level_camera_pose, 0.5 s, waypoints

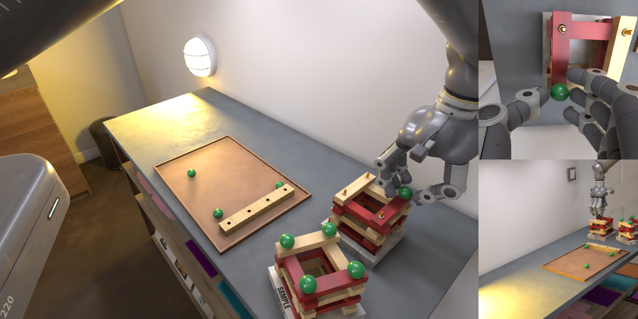R 308 383 392, -5 100 8, -60 -10 79, 25, tips 0 -23 176, 30 18 177, 0 25 179, -30 19 177. Base. Camera 531, -4 60 80, 100 6 0
R577596348495600508440490579025t500500500i500500500m500500500r500500500 B500500500

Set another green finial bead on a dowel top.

R577594348495600508440490580028t500497500i500506502m500500499r500505501
